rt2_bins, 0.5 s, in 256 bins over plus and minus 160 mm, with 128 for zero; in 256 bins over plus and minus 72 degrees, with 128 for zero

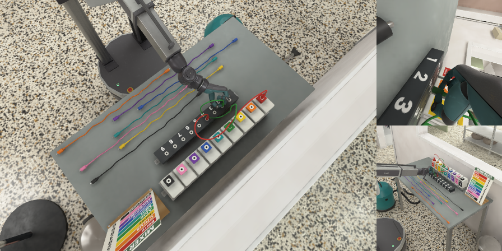R 849 102 60, 87 -16 -46, 18 98 0, 0, tips 18 36 104, 20 59 104, 7 33 70, -8 28 64, -17 31 56. Base. Camera 1008 -258 948, -20 18 -96, 61 79 2

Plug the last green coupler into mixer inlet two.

0 128 128 121 128 128 128 255 128 131 126 129 126 125 128 128 128 128 128 128 128 128 128 128 128 128
